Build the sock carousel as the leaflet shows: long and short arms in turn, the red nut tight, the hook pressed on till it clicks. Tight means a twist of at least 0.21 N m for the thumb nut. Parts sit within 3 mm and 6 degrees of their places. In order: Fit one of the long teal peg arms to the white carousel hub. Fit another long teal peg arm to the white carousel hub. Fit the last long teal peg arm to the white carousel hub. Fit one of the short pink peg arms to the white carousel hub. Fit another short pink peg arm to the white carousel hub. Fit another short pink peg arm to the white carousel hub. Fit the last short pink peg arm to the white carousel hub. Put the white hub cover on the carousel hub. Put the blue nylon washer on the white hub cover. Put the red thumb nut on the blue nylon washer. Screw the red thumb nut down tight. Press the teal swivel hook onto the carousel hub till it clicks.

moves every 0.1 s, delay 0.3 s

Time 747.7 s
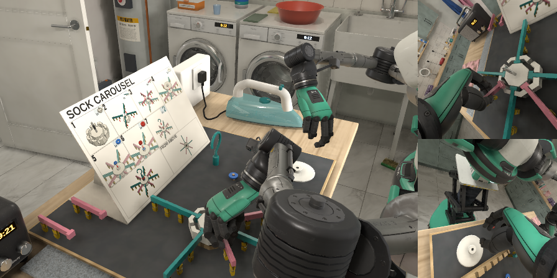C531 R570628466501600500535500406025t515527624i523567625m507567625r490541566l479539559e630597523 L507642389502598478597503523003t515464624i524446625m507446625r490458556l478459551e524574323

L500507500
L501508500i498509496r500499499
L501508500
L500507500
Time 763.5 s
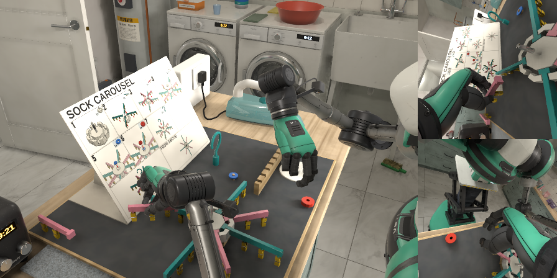C531 R550627425502600500536499407025t515527624i523567625m507567625r490541566l479539559e600624472 L473637405444583506509513401003t515463624i524446625m506446625r490457556l478458551e521647313

L502503500
L500501500499500499500
hold
hold
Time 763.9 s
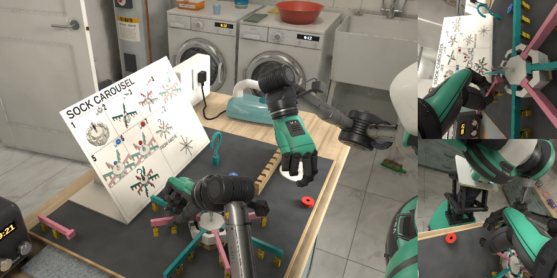C531 R550627425502600500536499407025t515527624i523567625m507567625r490541566l479539559e600624472 L480642403444583496521509403003t515463624i524446625m507446625r490457556l478458551e524649314

L499502498501498500500
L498505497501496499500
L498506497
L499505499
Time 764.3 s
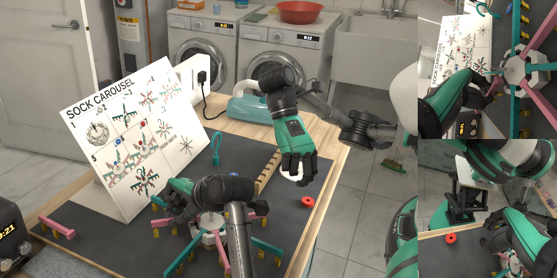C531 R550627425502600500536499407025t515527624i523567625m507567625r490541566l479539559e600624472 L480642404445583495520508402003t515463624i524446625m507446625r490457556l478458551e524649314

L500507500
L501509500
L501508500
L500506500
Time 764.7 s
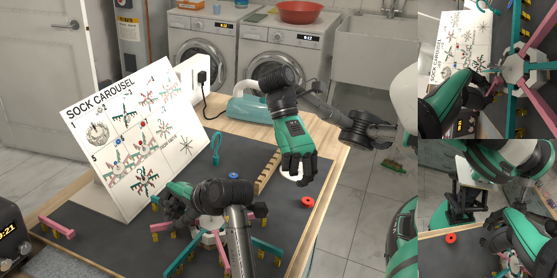C531 R550627425502600500536499407025t515527624i523567625m507567625r490541566l479539559e600624472 L479644403446584494524509403003t515463624i524446625m507446625r490457556l478458551e525650313

L500505500
L500503500
L500501500
hold
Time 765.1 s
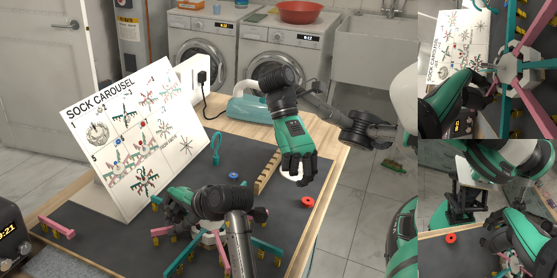C531 R550627425502600500536499407025t515527624i523567625m507567625r490541566l479539559e600624472 L479648403446584494524509403003t515463624i524446625m507446625r490457556l478458551e526651312

Lt503478491m498511493
hold
Lt502483494i498507497m499509495
L501500500500500502500t501494498i499502499m501503499
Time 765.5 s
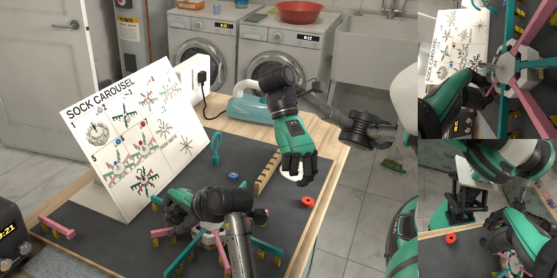C531 R550627425502600500536499407025t515527624i523567625m507567625r490541566l479539559e600624472 L479648403445584494524509403003t515463624i524446625m507446625r490457556l478458551e526651312

L501501500500500504500t500501500i500499500m501500501
Lt500501500i500499500m501499500
L500500500t500502500i500498500m501498500
L500497500t500502500i500498500m501497500
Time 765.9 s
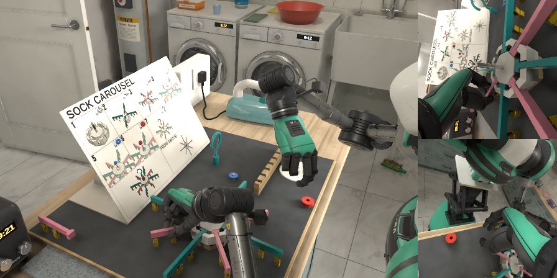C531 R550627425502600500536499407025t515527624i523567625m507567625r490541566l479539559e600624472 L479648403443582494524509403005t515465624i524445625m506445625r490457556l478458551e526651311

L500494500t500505500i500494500m500493500r500501501l500501501
L500489500t500507500i500490500m500490500r500503503
L499485500t500501500i500497500m500497500r500502506l501502505
L495485500500502500500t500499500i500499500r500500505l501501504
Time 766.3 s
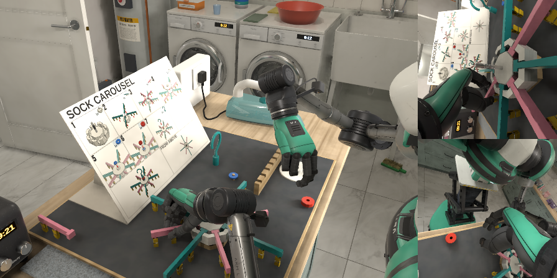C531 R550627425502600500536499407025t515527624i523567625m507567625r490541566l479539559e600624472 L479648403443582494523509403010t515467624i524443625m507442625r490457556l478458551e526651311

L489488499499504501500m500502500r500500503l501501506
L473491499498509501500r500500502
L457491499498515502500r500500502l501501503
L445492499498519503500r500500502l500500502
